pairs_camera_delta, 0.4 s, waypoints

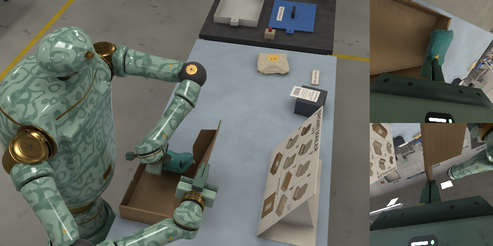R 60 134 1454, 27 -65 71, -95 -28 11, 2. L -76 139 1715, 17 26 95, 22 -95 22, 5. Base. Camera 1366, -1 -75 -66

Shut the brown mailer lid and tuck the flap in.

R: position x=+0 y=+0 z=+0 rotation rx=-0.2 ry=-0.2 rz=+0.1 grip=-2 | L: position x=-5 y=+37 z=+10 rotation rx=-0.9 ry=-0.4 rz=+0.3 grip=-2 | base forward=+0 left=+0 turn_left=+0.0
